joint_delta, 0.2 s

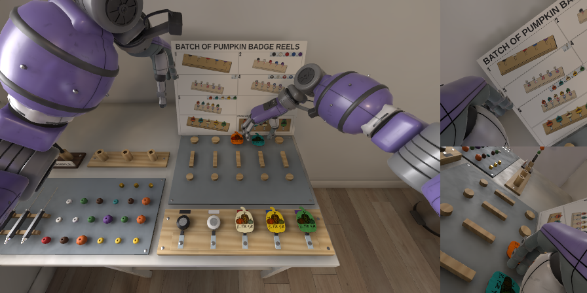R joints 95 31 -67 60 102 -72 -70, 593 -131 34, 0 0 -100, 4 100 0, 53, tips 15 13 125, 24 80 126, 7 81 126, -10 40 66. L joints 91 28 -37 109 39 -109 44, 563 125 236, -1 0 -100, -100 0 1, 96, tips 15 12 123, 21 -106 124, 4 -106 125, -13 -107 122. Torso joints 387. Base. Head 0 50. Camera 177 0 476, 64 0 -77, 0 -100 0

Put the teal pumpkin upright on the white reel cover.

R496497500495498504495501t500500500i500501500m500500500r500500500 B500500500 E500500
